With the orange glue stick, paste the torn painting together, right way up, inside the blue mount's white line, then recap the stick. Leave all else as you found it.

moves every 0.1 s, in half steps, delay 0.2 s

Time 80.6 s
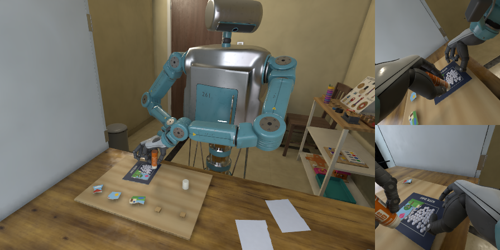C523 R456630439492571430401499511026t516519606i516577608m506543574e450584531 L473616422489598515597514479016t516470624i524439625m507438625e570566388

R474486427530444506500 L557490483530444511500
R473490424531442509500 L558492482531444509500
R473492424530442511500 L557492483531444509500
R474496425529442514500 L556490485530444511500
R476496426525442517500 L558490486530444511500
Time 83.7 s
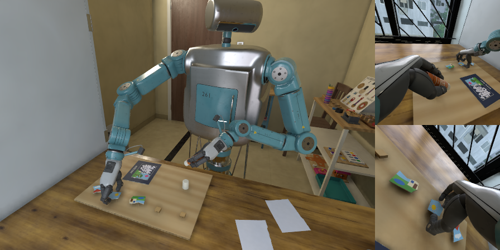C523 R439634388500600500478500402026t516519606i516576607m506543574e435561480 L511608412429567524531500595016t516470624i524439625m506439625e624594431

hold
Rt501504500
Ri500495500
hold
Rt500499500i501495500
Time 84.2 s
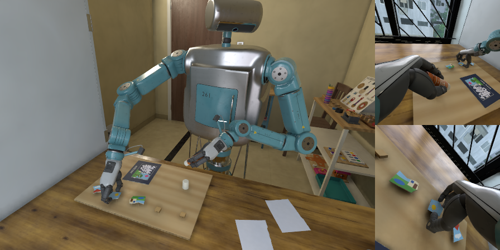C523 R439634388500600500478500402020t517522606i517571607m506543574e435562480 L511608412429567524531500595016t517470624i524439625m506439625e624594431

Ri500499500
Rt500502499m500500498 Lt502477491
Rm500500497
Rt500504499i500498499m500500497
Rt500502500m500500497
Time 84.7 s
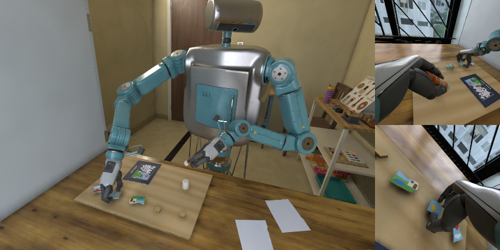C523 R439634388500600500478500402019t517522606i517569608m506544573e435561480 L511608412429567524531500595016t517469624i524439625m506439625e624594431

Rm500500497
Rm500500497
hold
R502496501 Lt501477492
R503492504
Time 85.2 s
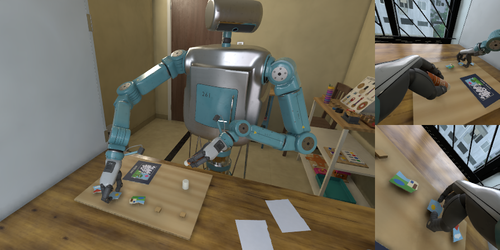C523 R439634388500600500478500402017t517524607i517569607m506544568e435561480 L511608412429567524531500595016t517469624i524439625m506439625e624594431

R508484515
R517480533500502500500
R529480554500506500500e477494547
R540482573500508500500
R552488590501508498500
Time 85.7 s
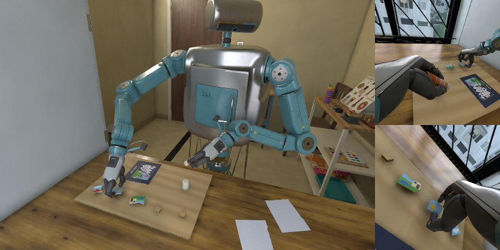C523 R442631393500600500477500403017t517524607i517569607m506544568e432561484 L511608412429567524531500595016t516470624i524439625m506439625e624594431

R557490602501508498500
R558494604502508501500
R559500602502508501500e495504564
R553506591501508498500e498504555
R544510578501508498500
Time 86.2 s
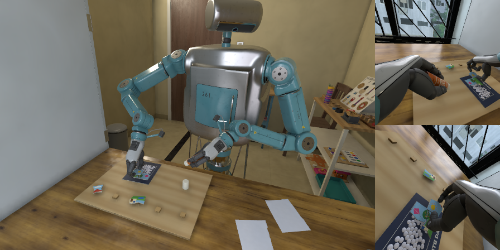C523 R455628418500600500470499405017t517524607i517569607m506544568e428562502 L511608412429567524531500595016t516470624i524439625m506439625e624594431

R531516555
R521518535502502501500
R509520518
R504520506
hold
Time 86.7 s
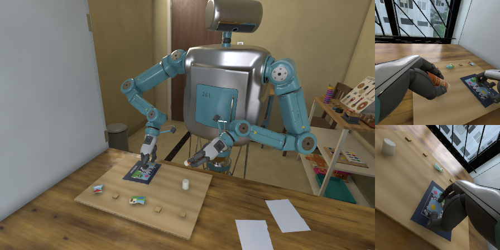C523 R464631433500600500465500406017t517524607i517569607m506544568e429564513 L511608412429567524531500595016t516470624i524439625m506439625e624594431

R500506500
hold
R500500500
Lt500477491
R500500500
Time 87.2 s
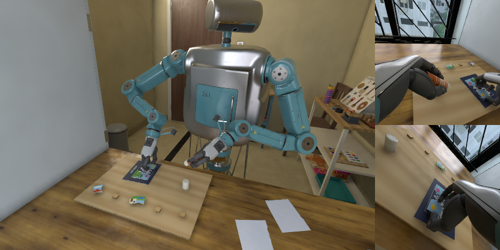C523 R464633434500600500465500406017t517524607i517569607m506544568e430565513 L511608412429567524531500595016t516470624i524439625m506439625e624594431

R498504499500498500500
R499506502
R499506502
R500504500
hold
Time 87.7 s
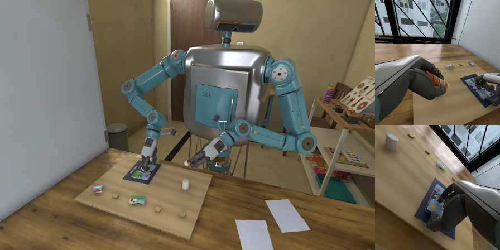C523 R464634434500600500466500406017t517524607i517569607m506544568e430565513 L511608412429567524531500595016t515469624i524439625m506438625e624594431

hold
R500500500
hold
hold
hold
R499502502500498500500 Lt503477492
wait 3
Ri500499500
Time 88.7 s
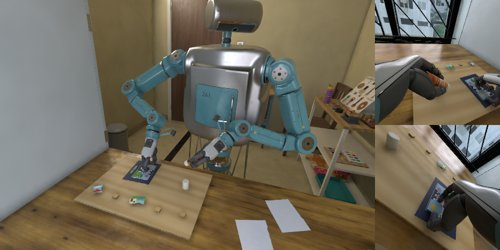C523 R464635434500600500467500406017t517524607i517569607m506544568e430565513 L511608412429567524531500595016t515469624i524439625m506438625e624594431

Rt500499500i500499500
Ri500501500
Rt500498500i500502500
Rt500497500i500504500
Rt499497500i499504500m500500503
Rm500500505
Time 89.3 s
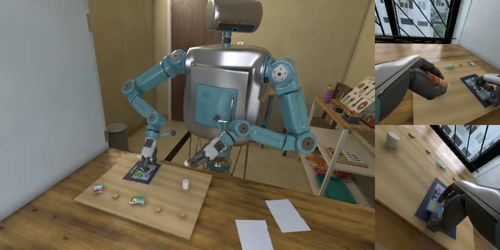C523 R464635434500600500467500406019t517523607i517569608m506544568e430565513 L511608412429567524531500595016t515469624i524439625m506438625e624594431

Rm500500505
R500498500i500501500m500500504
R500496500
R500496500t501505500i501495500
Ri501493500
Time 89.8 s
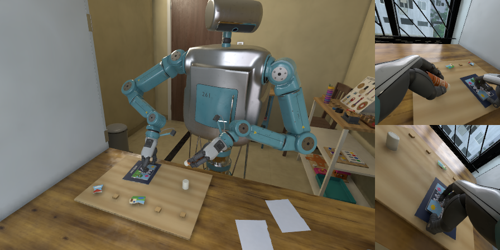C523 R464635434500600500467500406024t516520607i516573608m506543573e430565513 L511608412429567524531500595016t515469624i524439625m506438625e624594431

Rt501505500i501495500
Ri500495500
Ri500496500
Rt500502500
Rt500503500
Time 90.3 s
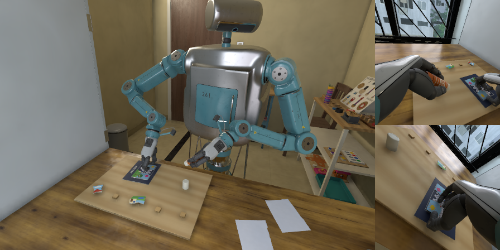C523 R464634434500600500467500406015t517525607i517567608m506543574e429565513 L511608412429567524531500595016t515469624i524439625m506438625e624594431

Rt500504500
Rt500500499i500498499
Rt500501499i500497499m500500497
Rt500499500i500499500m500500501
R500504500t500502500i500499500m500500499
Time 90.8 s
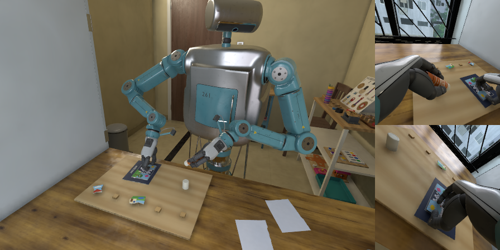C523 R464634434500600500467500406010t517529607i518564608m506543574e429565513 L511608412429567524531500595016t515469624i524439625m506438625e624594431

R500506500i500501500m500500502
R500508500i500501500
R500506500
Ri500501501
Ri500502502
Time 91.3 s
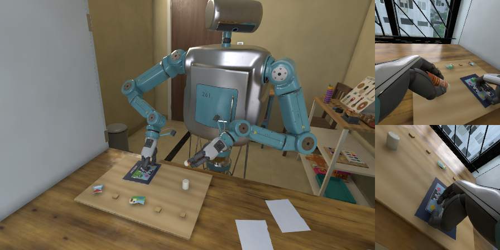C523 R464635434500600500467500406008t517530606i518563607m506543574e430566513 L511608412429567524531500595016t515469624i524439625m506438625e624594431

Rt501500501
Ri499502502
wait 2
R500504500i499503502
R500500500
R502490496
R500480491500498500500t500497500i499505501
R499472475500494500500t499492500i499508499
R496468458500490500500t498491501 Lt504477492m499512495
R495470433500484500500t499494500e492484447
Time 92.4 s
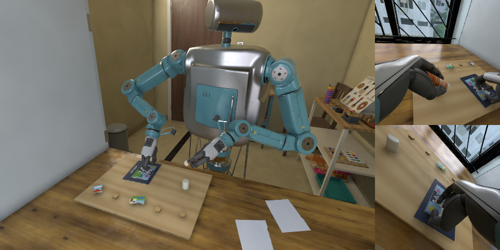C523 R464633433500600500468500405010t518530607i517566609m506543574e429565513 L511608412429567524531500595016t515469624i524439625m506438625e624594431

R496476413500480500500
R497484398500476500500
R496490391500474500500
R495494388498474499500
R495498393498476499500
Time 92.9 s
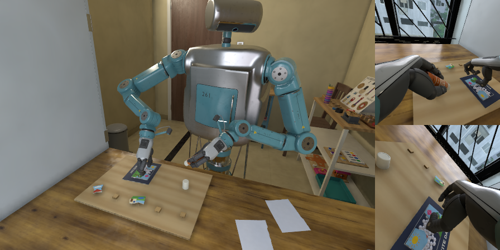C523 R463626415500600500482500402022t517521607i517573608m506543574e429562499 L511608412429567523531500595016t516469624i524439625m505439625e624594431

R495504406500478500500e524484420
R496510422500482500500e525486432
R496514445497488501500e521494452
R499516466497492501500
R499510484 Lt501477492
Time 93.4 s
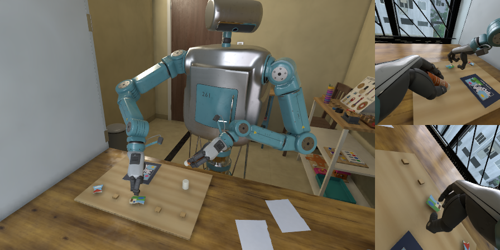C523 R462627389500600501503501400022t517521607i517573608m506543574e434559478 L511608412429567523531500595016t516469624i524439625m505439625e624594431

hold
R499502502500500500500
hold
hold
R498506499500496500500
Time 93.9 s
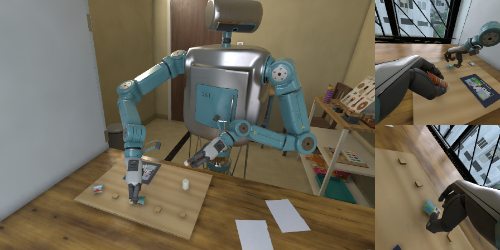C523 R462629384500600500507500400022t517521607i517573608m506543574e437559474 L511608412429567523531500595016t515470624i524439625m505439625e624594431

R496512498500492500500
R496516498
R497518501500496500500
R502516501
R502514501500498500500
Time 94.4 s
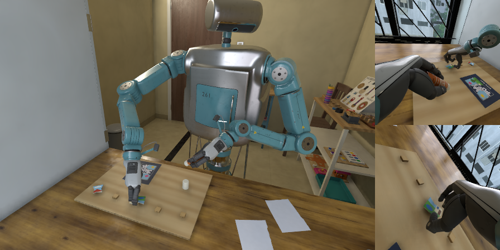C523 R461631384500600500511500401022t517521607i517573608m506543574e437559473 L511608412429567523531500595016t515470624i524439625m505439625e624594431

R500510500
R500506500
hold
R500502500
Rt500503500i500497500
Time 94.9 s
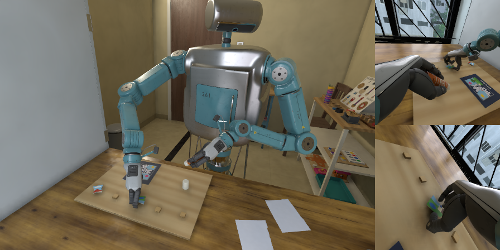C523 R462634384500600500512500401022t517521607i517573608m506543574e438561473 L511608412429567524531500595016t515470624i524439625m505439625e624594431

Rt501505500i501495500
Ri501495500
Rt500503500i500495500
Ri501495500
Rt499497500i500499500
Rt500499499i501498499m500500498
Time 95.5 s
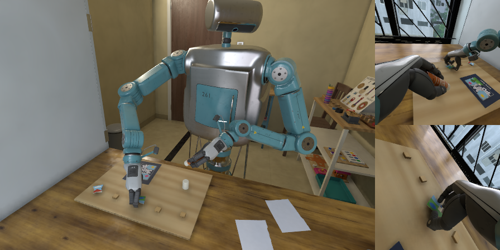C523 R462634384500600500512500401014t517526607i517567608m506543574e438561473 L511608412429567524531500595016t515470624i524439625m505439625e624594431

Rt500501499i500499499m500500497
Rt500503499i500497499m500500497
Rm500500497
Rm500500497
Rm500500497
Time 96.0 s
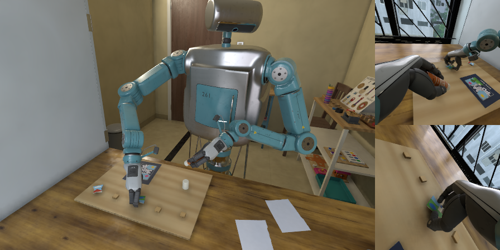C523 R462634384500600500512500401014t517525606i517566608m506543572e438561473 L511608412429567524531500595016t515470624i524439625m505439625e624594431

hold
hold
R500494500
R500490504500498500500
R498484517500488500500
R497482534500478500500
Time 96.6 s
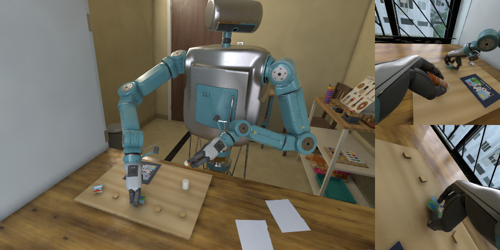C523 R462634384500600500512500401014t517526607i517566608m506543568e438561473 L511608412429567524531500595016t515470624i524439625m505439625e624594431

R492482556500464500500
R491484578500452500500
R488486592501440498500 Lt500477492
R488490601503432499500
R489492599501428498500
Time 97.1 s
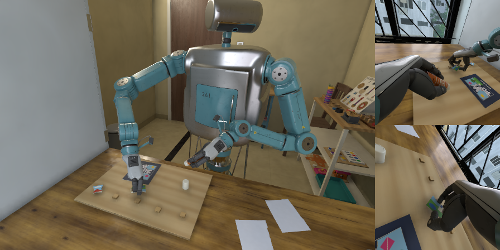C523 R460630395500600499536500407014t517526607i517566608m506543568e430555481 L511608412429567524531500595016t515470624i524439625m505439625e624594431

R489496595501428498500 Lt501484495i498509497m501508497
R490498589501428498500
R492500581501430498500
R493506568501438498500
R493510555500448500500e499498502
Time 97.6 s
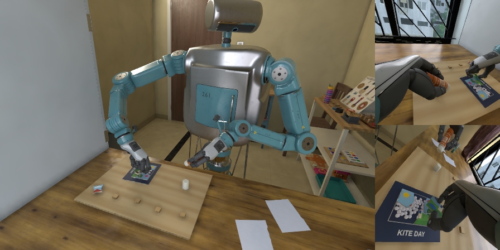C523 R457628420500600500583500445014t517526607i517566608m506543568e425553496 L511608412429567524531500595016t514470624i524439625m506438625e624594431

R497516538502462501500
R497518523502474501500
R499520511
R500520504 Lt503483494
hold
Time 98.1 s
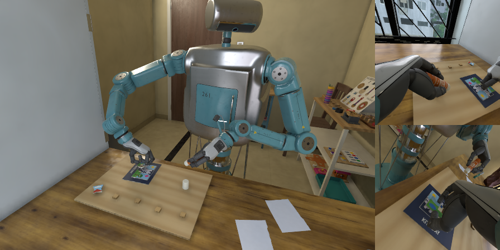C523 R456631433500600500599500484014t517526607i517566608m506543568e425553497 L511608412429567523531500595016t514470624i524440625m507438625e624594431

Lt503482494m499509496
R498500499500500500500 Lt502481494
Li498510497m500510496
Lt502480494m500510496
R500502500502502501500 Lt502480493
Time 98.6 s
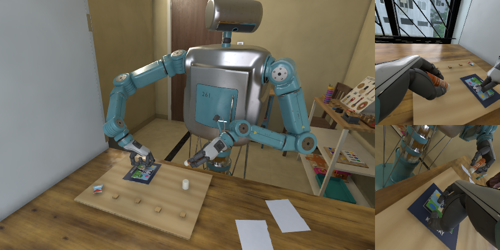C523 R456633433500600500599500485014t517526607i517566608m506543568e425554497 L511608412429567524531500595016t515470624i524439625m506438625e624594431

R499504502504504502500 Lt503479493i498511496
R499504502504506502500 Lm499511495
R499506502 Lt503478493
Lt503478492
Lt503477492
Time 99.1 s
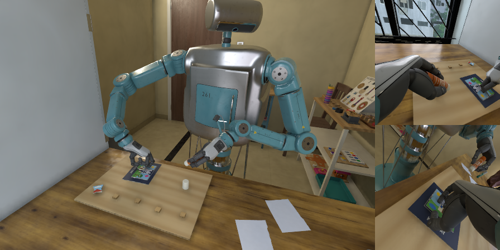C523 R456634434499600502599501483014t517526607i517566608m506543568e425555496 L511608412429567524531500595016t515470624i523439625m506438625e624594431

Li498512496m500511495
hold
hold
R502502501503500499500
R502502501504500500500
hold
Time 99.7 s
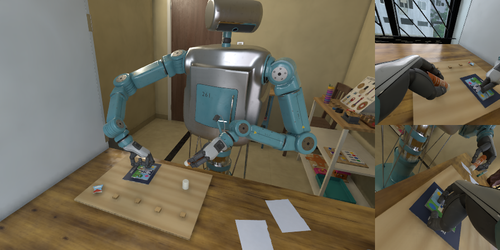C523 R455635434499600502598501482014t517526607i517566608m506543568e425555497 L511608412429567524531500595016t515470624i524439625m506439625e624594431

hold
Rm500500499
Rt500501500i500499500
Rt500499500i500501500m500500501
Rt500498500i500502500m500500501
Rt500497500i500503500
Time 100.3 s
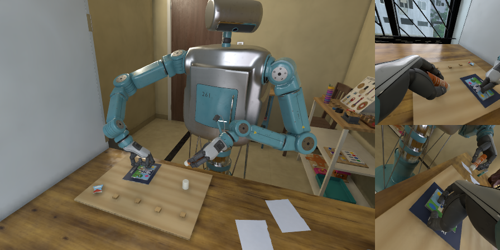C523 R456635434499600504598501482014t517526607i517566608m507543567e426555496 L511608412429567524531500595016t515470624i524439625m506439625e624594431

Rt500497500i500503500
Ri499504500
hold
hold
R502498501
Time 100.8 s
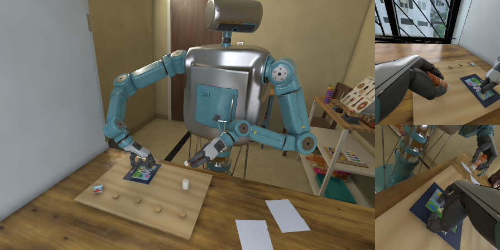C523 R456635434499600504598501482019t517522607i517570607m506543568e426555496 L511608412429567524531500595016t515470624i524439625m506439625e624594431

R500494500t500503500i500499501m500500506
Rt501509500i501492501
Rt500505500i500499500
Rt500502499i500498499m500500499
Rt500500499i501496500m500501500
Rt500501500i501495500
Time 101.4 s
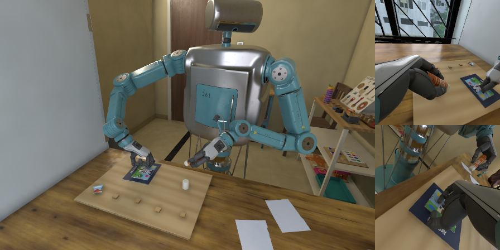C523 R456634434499600504598501482012t518528607i517566608m506543574e425555496 L511608412429567524531500595016t515470624i524439625m506439625e624594431

Rt500503500i500495500m500500501
Rt500504500i500497500
hold
Rt500503500
Rt500500499i500498499m500500499
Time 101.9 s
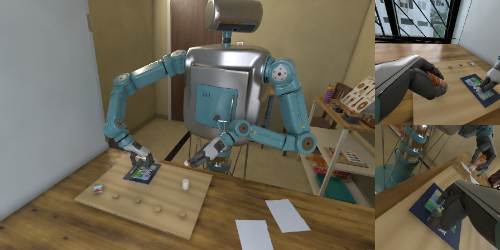C523 R456634434499600504598501482008t517530606i518562608m507544574e425555496 L511608412429567524531500595016t515470624i524439625m506439625e624594431

Rt500499500i500499500m500500501
Rt500499500m499500500
R502504501t500501499i500498499m500500498
R502506501t501500500i500500499m500501500
R500508500t500501500i500501500m500500501
R500508500t500501500
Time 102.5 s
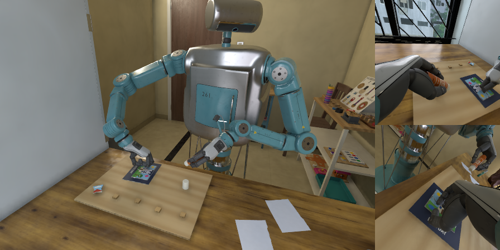C523 R456634434499600504598501482005t517532606i518560608m506543573e426555496 L511608412429567524531500595016t515470624i524439625m506439625e624594431

R500508500
Rt500501501
Ri499502502
hold
Rt499500502i499502503
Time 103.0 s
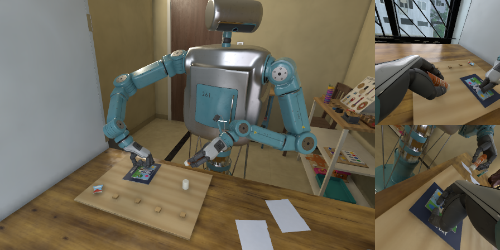C523 R456635434499600504598501482003t518533605i518560606m506543574e426555496 L511608412429567523531500595016t515470624i524439625m506439625e624594431

hold
Ri499503503
R500506500t500499502
R500500500
R500490500
R500476500
R500466500t500499499i500500499
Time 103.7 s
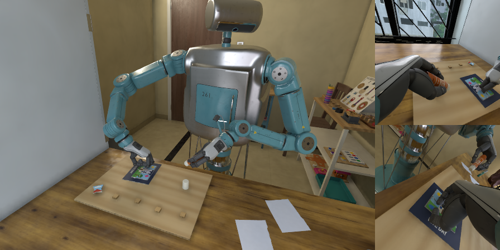C523 R456634434499600504598501482004t518534607i518561609m506543574e426555496 L511608412429567524531500595016t515470624i524439625m506439625e624594431

R500466500t500500499i500499499
R500474500t500500499i500498499
Ri500499499
hold
hold
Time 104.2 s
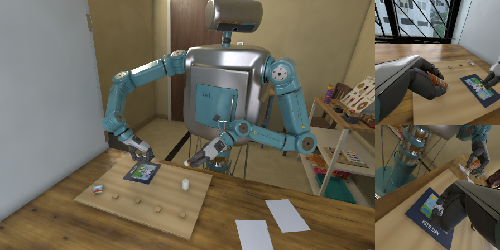C523 R456627434499600504598502482005t518533607i518562609m506543574e424552498 L511608412429567524531500595016t515470624i524439625m506439625e624594431

hold
R500496500500498500500
R501492498500494500500
R500492496499484497500
R499496493498474495500e506500470
R501504489498460490500
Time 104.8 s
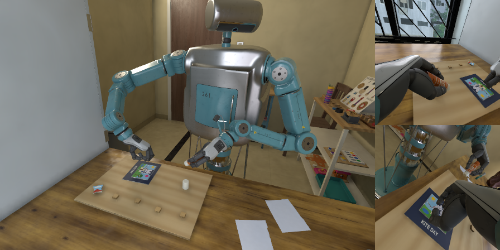C523 R456626434499600504599501485004t518533607i518561608m506543574e424551497 L511608412429567523531500595016t515470624i524439625m506439625e624594431

R502510487499450488500
R503512486499446488500
R500512487499446488500
R501510489500452491500
R502508492499462493500t500497500i500503500
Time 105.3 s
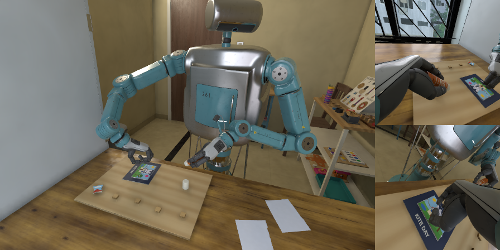C523 R456628431507600504596492525004t518533607i518561608m506543574e428554485 L511608412429567523531500595016t515470624i524439625m506439625e624594431

R500504496500478496500t499491500i499508500
Rt499486501i499513499
hold
Rt499493500i499507500
hold
